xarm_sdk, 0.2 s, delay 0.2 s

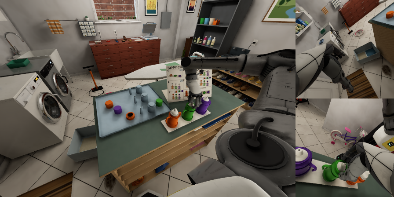R 416 -505 147, -1 1 -100, -95 30 1, 46, tips 14 20 134, 26 82 135, 7 82 135, -11 44 72. L 425 524 251, 0 0 -100, -100 0 0, 104, tips 9 10 133, 25 -112 135, 6 -113 135, -11 -113 131. Base. Head -27 40. Camera 130 -38 577, 68 -35 -65, -45 -89 0
right.set_servo_cartesian([415.9, -505.0, 146.7, 179.4, 0.6, -107.7])
right.set_gripper_position(377)
right.move_thumb(13.5, 19.7, 134.1)
right.move_index(25.6, 81.8, 135.2)
right.move_middle(6.6, 82.0, 134.9)
right.move_ring(-10.7, 43.5, 71.6)
left.set_servo_cartesian([425.0, 524.2, 250.6, 179.9, 0.1, -89.9])
left.set_gripper_position(850)
left.move_thumb(8.8, 9.9, 133.1)
left.move_index(24.9, -112.5, 134.8)
left.move_middle(6.5, -112.6, 135.3)
left.move_ring(-11.4, -113.3, 131.3)
base.move(0.0, 0.0, 0.0)
head.move(-27.0, 40.1)

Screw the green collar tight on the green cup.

right.set_servo_cartesian([415.9, -506.9, 146.0, 179.4, -0.1, -107.5])
right.set_gripper_position(380)
right.move_thumb(13.8, 19.4, 133.4)
right.move_index(24.8, 82.0, 135.2)
right.move_middle(6.6, 82.1, 134.9)
right.move_ring(-10.7, 43.3, 71.9)
left.set_servo_cartesian([424.9, 523.9, 250.7, 179.9, 0.0, -89.9])
